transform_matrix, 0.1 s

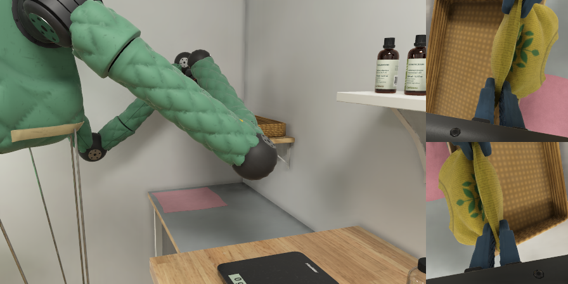R 726 -76 1216, 57 1 -82, 77 -35 53, 8. L 769 18 1215, 36 -43 -83, -78 35 -52, 8. Base. Camera -265 -1088 1360, 67 72 -18, 73 -68 0
right matrix: 0.283 0.774 0.566 0.726 0.936 -0.351 0.012 -0.076 0.207 0.527 -0.824 1.216; gripper: 0.008
left matrix: -0.513 -0.777 0.364 0.769 -0.833 0.349 -0.430 0.018 0.207 -0.524 -0.826 1.215; gripper: 0.008
base: 0.000 0.000 0.000

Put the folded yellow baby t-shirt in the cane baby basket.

right matrix: 0.292 0.796 0.530 0.742 0.933 -0.358 0.024 -0.084 0.209 0.488 -0.847 1.211; gripper: 0.006
left matrix: -0.506 -0.796 0.333 0.784 -0.836 0.357 -0.416 0.011 0.213 -0.489 -0.846 1.211; gripper: 0.006
